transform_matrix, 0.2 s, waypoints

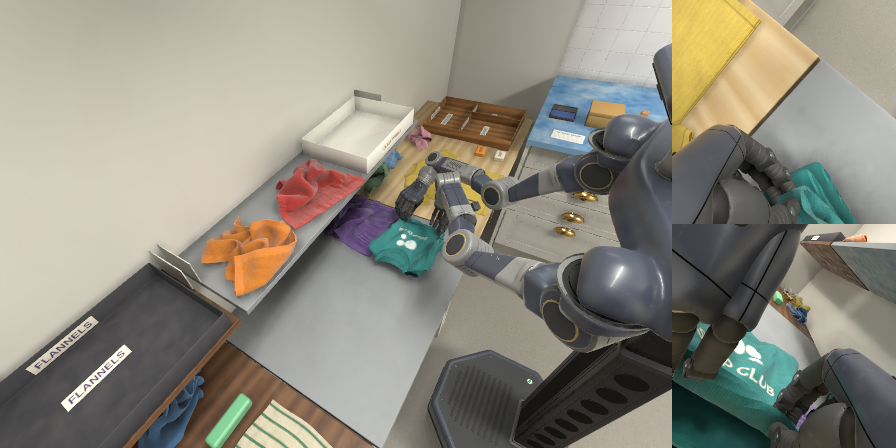R 560 -249 74, 13 41 -90, 11 90 43, 2, tips 15 43 122, 21 60 125, 4 61 125, -13 56 122, -27 58 109. L 427 -233 75, 12 41 -91, 11 90 42, 0, tips 17 -44 122, 20 -58 125, 4 -58 125, -13 -54 122, -27 -56 109. Base. Camera 238 622 978, 43 -56 -71, -84 -54 -8
right matrix: -0.986 0.112 0.126 0.560 0.154 0.898 0.412 -0.249 -0.067 0.425 -0.903 0.074; gripper: 0.002; thumb: 0.015 0.043 0.122; index: 0.021 0.060 0.125; middle: 0.004 0.061 0.125; ring: -0.013 0.056 0.122; little: -0.027 0.058 0.109
left matrix: -0.986 0.110 0.122 0.427 0.151 0.901 0.406 -0.233 -0.066 0.419 -0.906 0.075; gripper: 0.000; thumb: 0.017 -0.044 0.122; index: 0.020 -0.058 0.125; middle: 0.004 -0.058 0.125; ring: -0.013 -0.054 0.122; little: -0.027 -0.056 0.109
base: 0.000 0.000 0.000

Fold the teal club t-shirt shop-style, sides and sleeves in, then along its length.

right matrix: -0.986 0.111 0.126 0.558 0.154 0.898 0.412 -0.257 -0.067 0.425 -0.903 0.070; gripper: 0.001; thumb: 0.017 0.055 0.117; index: 0.020 0.050 0.121; middle: 0.005 0.056 0.123
left matrix: -0.986 0.106 0.131 0.427 0.150 0.907 0.394 -0.243 -0.077 0.408 -0.910 0.071; thumb: 0.018 -0.056 0.117; index: 0.020 -0.050 0.122; middle: 0.005 -0.055 0.123
